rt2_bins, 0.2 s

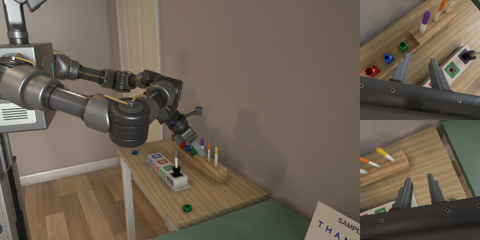R 634 -236 173, 58 3 -82, 5 -100 0, 29. L 627 35 154, 45 -38 -80, -64 -76 0, 36. Base. Camera 326 -1184 582, 23 93 -28, 97 -25 -2

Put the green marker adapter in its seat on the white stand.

0 128 128 128 128 128 128 187 153 134 109 128 128 128 171 128 128 128
